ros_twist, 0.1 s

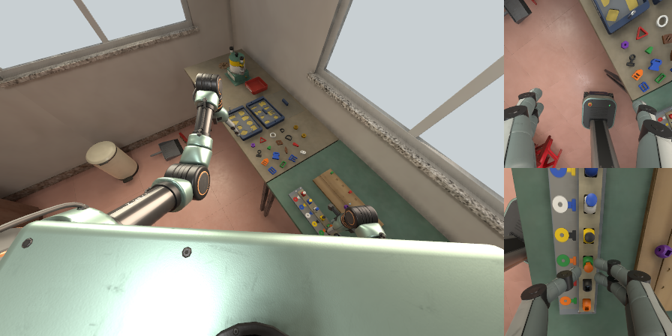R 259 -355 59, 3 -4 -100, 64 -77 5, 18, tips 0 -18 145, 12 17 147, -12 16 146. L 598 165 261, 0 0 -100, 0 -100 0, 126, tips 0 75 145, 12 -74 147, -12 -74 147. Base. Camera 117 2 853, 47 2 -88, 5 -100 0

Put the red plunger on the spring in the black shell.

right_twist: {linear: {x: 0.109, y: -0.080, z: 0.023}, angular: {x: 0.00, y: 0.00, z: -0.08}}
right_gripper: {position: 0.018}
right_thumb: {thumb_x: 0.000, thumb_y: 0.000, thumb_z: 0.000}
right_index: {index_x: 0.000, index_y: 0.000, index_z: 0.000}
right_middle: {middle_x: 0.000, middle_y: 0.000, middle_z: 0.000}
left_twist: {linear: {x: -0.001, y: 0.003, z: 0.000}, angular: {x: 0.00, y: 0.00, z: 0.00}}
left_gripper: {position: 0.126}
left_thumb: {thumb_x: 0.000, thumb_y: 0.000, thumb_z: 0.000}
left_index: {index_x: 0.000, index_y: 0.000, index_z: 0.000}
left_middle: {middle_x: 0.000, middle_y: 0.000, middle_z: 0.000}
cmd_vel: {linear: {x: 0.000, y: 0.000}, angular: {z: 0.00}}
